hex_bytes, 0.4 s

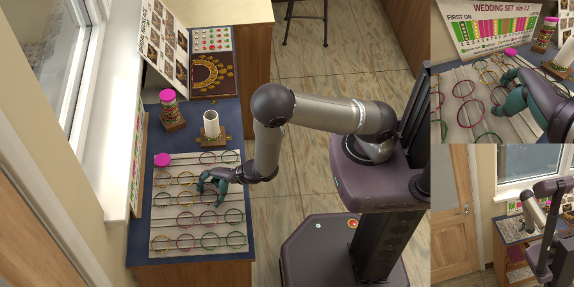R -103 1269 792, -46 82 -33, -66 -7 75, 65, tips 15 6 125, 23 86 126, 6 86 126, -10 40 66, -21 39 59. Base. Camera 1297, -5 78 62, 100 6 0

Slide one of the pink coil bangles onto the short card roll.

7F28008138008008006D980281C8008007D68008007D2800800800800800800800800800800
